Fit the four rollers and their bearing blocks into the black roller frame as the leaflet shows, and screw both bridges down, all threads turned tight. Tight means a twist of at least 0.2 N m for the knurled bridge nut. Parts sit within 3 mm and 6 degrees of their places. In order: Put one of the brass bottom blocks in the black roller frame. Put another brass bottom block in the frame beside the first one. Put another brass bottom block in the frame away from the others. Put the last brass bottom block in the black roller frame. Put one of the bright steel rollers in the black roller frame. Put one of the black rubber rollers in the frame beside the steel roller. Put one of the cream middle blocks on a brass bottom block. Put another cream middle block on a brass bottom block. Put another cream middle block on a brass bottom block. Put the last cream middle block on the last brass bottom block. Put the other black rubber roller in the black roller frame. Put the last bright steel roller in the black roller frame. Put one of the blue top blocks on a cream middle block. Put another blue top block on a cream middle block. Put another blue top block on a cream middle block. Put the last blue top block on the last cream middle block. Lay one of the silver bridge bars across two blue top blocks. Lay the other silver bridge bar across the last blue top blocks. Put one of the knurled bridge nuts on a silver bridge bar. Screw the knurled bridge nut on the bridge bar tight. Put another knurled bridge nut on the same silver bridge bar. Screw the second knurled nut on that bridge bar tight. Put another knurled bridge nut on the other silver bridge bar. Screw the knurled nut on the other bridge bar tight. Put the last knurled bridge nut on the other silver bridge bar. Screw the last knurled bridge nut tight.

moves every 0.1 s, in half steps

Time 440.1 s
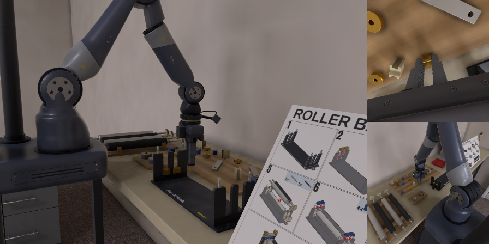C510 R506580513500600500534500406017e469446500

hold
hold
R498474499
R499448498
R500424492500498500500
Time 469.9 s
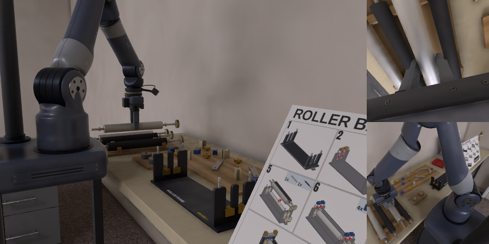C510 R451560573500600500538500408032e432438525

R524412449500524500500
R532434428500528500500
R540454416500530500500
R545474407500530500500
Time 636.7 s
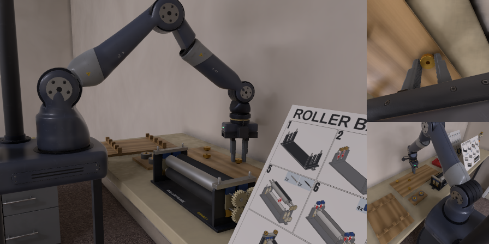C510 R546580518500600500599500514026e486465501

R496452499500498500500
R493428496500488500500
R488414492500474500500
R474408482500460500500
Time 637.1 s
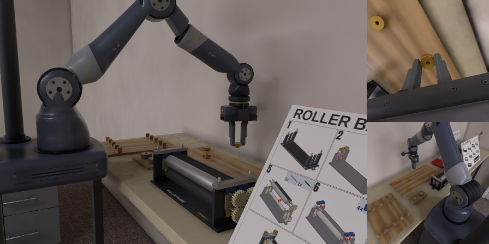C510 R544563517500600500596500528026e480456499

R458416473501450502500
R445432462501446502500
R436448455500444500500
R429464451500444500500
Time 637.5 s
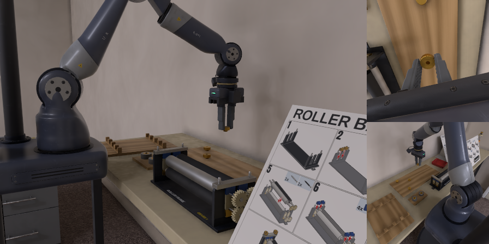C510 R532549508500600500576500565026e467443493

R423476449500444500500
R418484446499442502500
R418488446499444502500
R420492446500448500500
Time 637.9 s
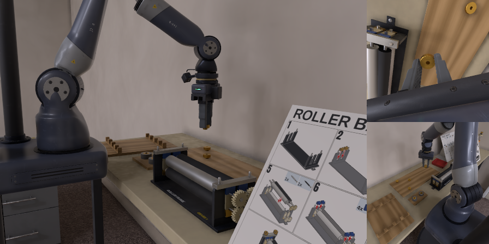C510 R514547497500600500543500590026e453434488

R426494448500454500500
R436498455499468502500
R448504465499482502500
R463510476
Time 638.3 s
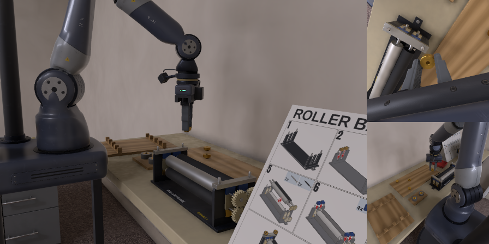C510 R501547488500600500523500597026e442430483

R479512485500498500500
R492510493
hold
hold
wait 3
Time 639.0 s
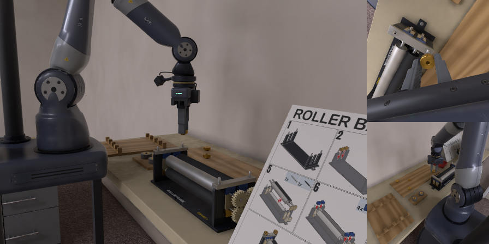C510 R500549486500600500522500598026e442430483

R500500500
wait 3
R498502499
R498508499
R498510499
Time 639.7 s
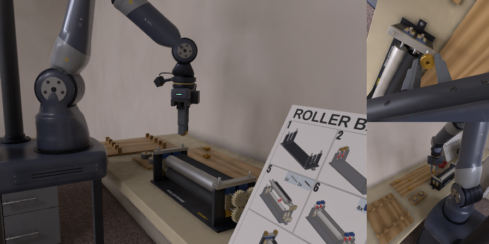C510 R499550486500600500522500597026e442430483

R498510499
R498510499
R500508500
R500508500
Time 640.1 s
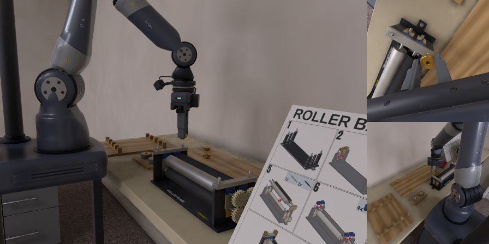C510 R499552486500600500522500597026e444430483

R500510500
R500510500
R498510499
R498508499
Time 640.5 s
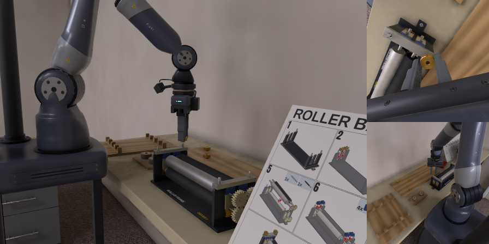C510 R499554487500600500522500597026e446431483

R500508500
R500510500
R498510499
R499510498
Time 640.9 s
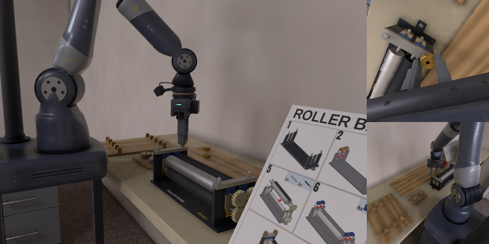C510 R499557487500600500522500597026e448432483

R501508498
R500500500
hold
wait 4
R500500500500516500500
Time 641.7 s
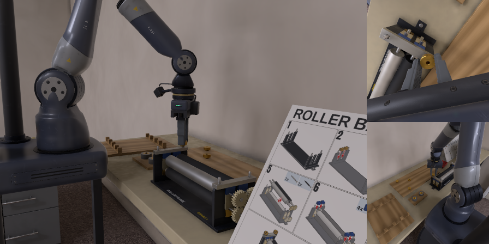C510 R499557486500600500522500597026e448432483

R500500500500536500500
R500500500500566500500
R500500500498592499500
R500500500498602499500
